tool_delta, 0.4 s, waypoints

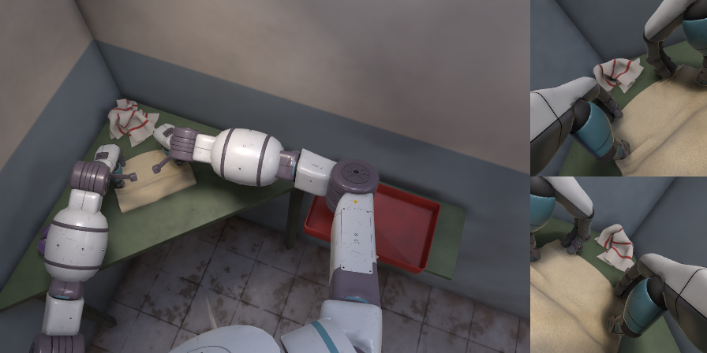R -296 1264 680, -1 100 3, -56 -3 83, 46, tips 21 25 153, 30 91 155, 6 92 154. L -453 1264 614, -1 100 2, 21 3 -98, 46, tips 21 -25 153, 30 -91 154, 6 -92 154. Base. Camera 1286, 0 90 43, 100 0 0

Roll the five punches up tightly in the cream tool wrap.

R500494504500500500458t503530493i500480496m500489498 L500505504500500500465t502476495i499516497m500509498 B500500500
